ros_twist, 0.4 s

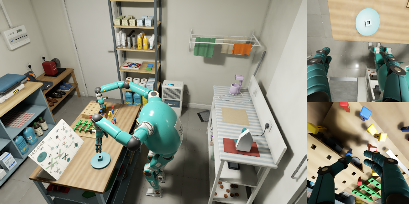R 635 -204 934, -1 -1 -100, -71 71 0, 28, tips 0 -23 146, 12 22 147, -12 22 146. L 320 420 1130, 0 0 -100, 0 -100 0, 126, tips 0 75 145, 12 -74 147, -12 -74 147. Base. Camera -258 1311 2201, 17 -80 -58, -98 -20 -2

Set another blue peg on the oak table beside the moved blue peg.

right_twist: {linear: {x: 0.067, y: -0.033, z: 0.004}, angular: {x: 0.00, y: -0.01, z: -0.99}}
right_gripper: {position: 0.028}
right_thumb: {thumb_x: 0.000, thumb_y: 0.000, thumb_z: 0.000}
right_index: {index_x: 0.000, index_y: 0.000, index_z: 0.000}
right_middle: {middle_x: 0.000, middle_y: 0.000, middle_z: 0.000}
left_twist: {linear: {x: 0.000, y: 0.000, z: 0.000}, angular: {x: 0.00, y: 0.00, z: 0.00}}
left_gripper: {position: 0.126}
left_thumb: {thumb_x: 0.000, thumb_y: 0.000, thumb_z: 0.000}
left_index: {index_x: 0.000, index_y: 0.000, index_z: 0.000}
left_middle: {middle_x: 0.000, middle_y: 0.000, middle_z: 0.000}
cmd_vel: {linear: {x: 0.000, y: 0.000}, angular: {z: 0.000}}
